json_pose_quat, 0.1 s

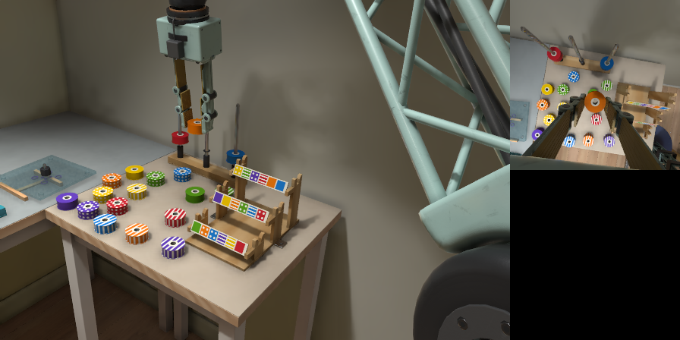R 760 -509 227, 1 -13 -99, -100 -5 0, 49. Base. Camera 100 252 596, 48 -76 -44, -83 -56 7
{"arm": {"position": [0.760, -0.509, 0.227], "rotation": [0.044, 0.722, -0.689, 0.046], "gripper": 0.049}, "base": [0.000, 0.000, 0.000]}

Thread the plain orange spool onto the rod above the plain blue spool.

{"arm": {"position": [0.751, -0.550, 0.258], "rotation": [0.049, 0.717, -0.694, 0.047], "gripper": 0.046}}
